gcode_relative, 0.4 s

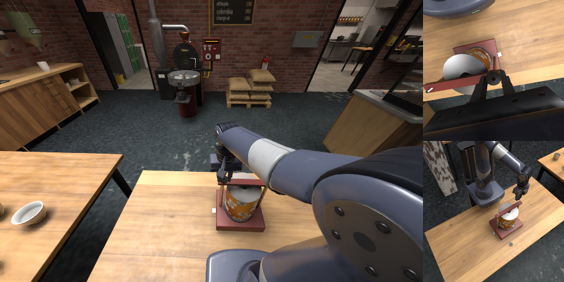R 363 116 337, 0 0 -100, -8 100 0, 31. Base. Camera 25 156 815, 77 2 -64, 3 -100 0

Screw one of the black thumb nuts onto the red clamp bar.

G91 G1 X5.6 Y0.1 Z-2.1 A0.0 B0.0 C0.0 S0.0
